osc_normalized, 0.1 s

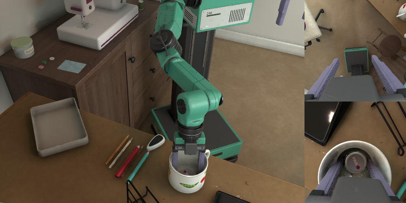R 637 -391 27, 29 -11 -95, -34 -94 0, 59. L 476 -17 386, 0 0 -100, 0 -100 0, 80. Camera 1092 -668 774, -70 26 -66, 34 94 0

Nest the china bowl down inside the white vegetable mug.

[-0.002, -0.003, 0.007, 0.000, 0.000, 0.000, -0.62, 0.000, 0.000, 0.000, 0.000, 0.000, 0.000, -1.00]
